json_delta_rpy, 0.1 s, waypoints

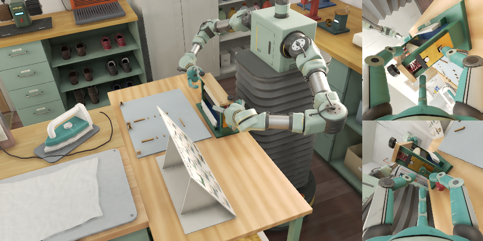R 380 -140 979, 4 100 0, -1 0 -100, 34, tips 0 -25 146, 22 12 147, -22 12 147. L 397 218 1030, -7 -90 -42, 3 42 -91, 89, tips 0 52 147, 45 -26 147, -45 -26 147. Base. Camera 894 1306 1875, -21 -78 -59, -94 32 -9

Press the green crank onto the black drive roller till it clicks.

{"right": {"position": {"x": 2.1, "y": 20.2, "z": -0.3}, "rotation": {"roll": 0.6, "pitch": 0.0, "yaw": -0.1}, "grip": 0.25, "thumb": {"thumb_x": 0.0, "thumb_y": -0.3, "thumb_z": 0.9}, "index": {"index_x": 0.7, "index_y": 0.3, "index_z": -0.1}, "middle": {"middle_x": -0.2, "middle_y": 0.0, "middle_z": 0.0}}, "left": {"position": {"x": -0.1, "y": 0.4, "z": -0.1}, "rotation": {"roll": 0.1, "pitch": -0.6, "yaw": -0.5}, "grip": 0.63, "thumb": {"thumb_x": 0.0, "thumb_y": -0.4, "thumb_z": 0.0}, "index": {"index_x": -0.1, "index_y": 0.2, "index_z": 0.3}, "middle": {"middle_x": 0.1, "middle_y": 0.2, "middle_z": 0.3}}, "base": {"forward": 0.5, "left": -0.4, "turn_left": 0.0}}
